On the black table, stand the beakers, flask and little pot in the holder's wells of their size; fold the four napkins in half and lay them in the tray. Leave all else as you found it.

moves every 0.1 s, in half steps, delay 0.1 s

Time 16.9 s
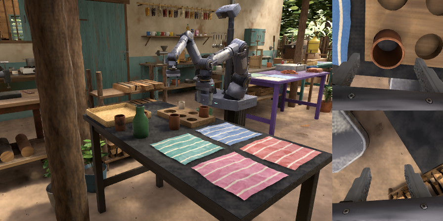C516 R512593731500600500401500485051e543497793 L558597606500600500437500578084e617515654

R502498500
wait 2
R502490502e496494499 L502490502e503498495
R502476502e496480499 L502476502e503482495
R502460500e498464498 L504460501e500466498
R502450500e500458498 L502448500e498458500
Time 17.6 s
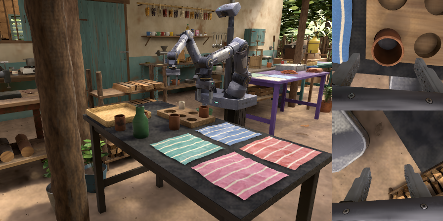C516 R512588730500600500401500485051e543493793 L558592606500600500437500578084e618511654

R502448502e500456500 L502446502e498458500
R502450502e498458500 L502450502e498458500
R500454502e498458498 L502456502e498460500
R500458502e499460496 L502458500e497462497
R502460500e497460497 L502460502e497462497
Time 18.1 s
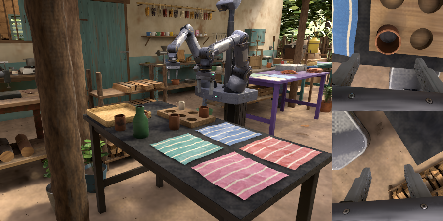C516 R512575730500600500401500485051e544481793 L559579606500600500437500578084e618499654

R502460500e497460497 L502458502e497462497
R502462502e495460495 L500462502e497462497
R502474502e493466492 L502474500e495468495
hold
hold
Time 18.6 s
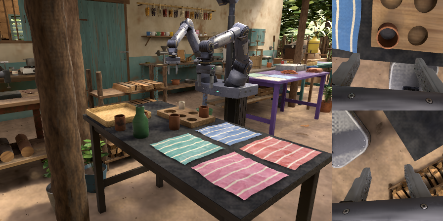C516 R512568730500600500401500485051e543472793 L559572606500600500437500578084e617490653

hold
hold
hold
B502500500
B508501500
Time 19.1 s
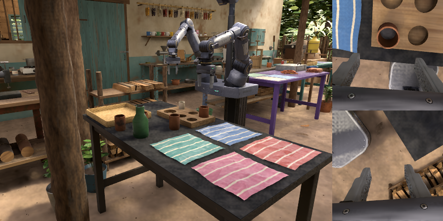C516 R512568730500600500401500485051e543472793 L559571606500600500437500578084e617491653

B519503500
B531504500
B542506500
B550507500
L500500500 B557508500
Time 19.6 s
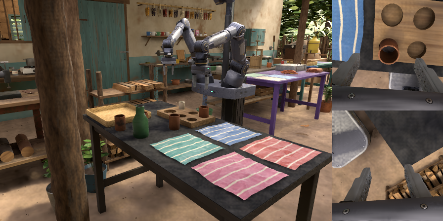C516 R500568717500600500401500485051e530473779 L546572593500600500437500578084e605491640

B561508500
B564508500
B569505504
R464520506501500496500 B575499508
R473516492 B578487498
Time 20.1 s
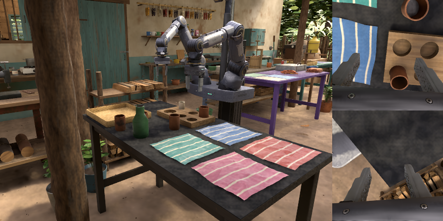C516 R485567688499600500402499483051e510474750 L535571565500600500435500576084e587493614

B567486486
B552493495
B535499499
B519503496
B506506503
